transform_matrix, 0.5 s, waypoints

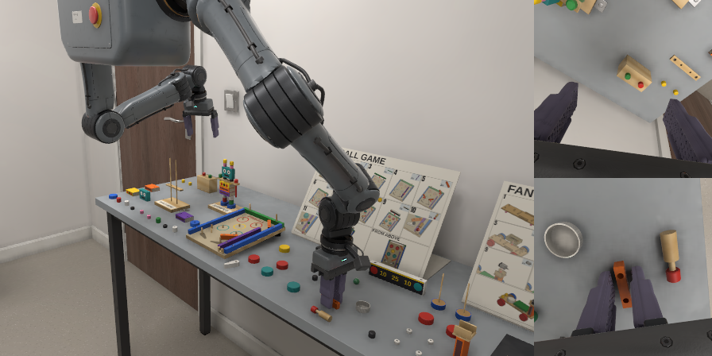R 215 -464 15, 1 0 -100, -99 12 -1, 21. L 434 302 251, 22 7 -97, -43 90 -3, 94. Base. Camera -486 -938 536, 68 67 -28, 71 -71 3
right matrix: -0.122 -0.993 0.007 0.215 -0.993 0.122 0.003 -0.464 -0.004 -0.007 -1.000 0.015; gripper: 0.021
left matrix: -0.874 -0.435 0.216 0.434 -0.431 0.900 0.066 0.302 -0.223 -0.035 -0.974 0.251; gripper: 0.094
base: 0.000 0.000 0.000

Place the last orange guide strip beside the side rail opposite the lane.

right matrix: -0.121 -0.993 0.008 0.215 -0.993 0.121 0.002 -0.463 -0.003 -0.007 -1.000 0.015; gripper: 0.000
base: 0.000 -0.001 0.000
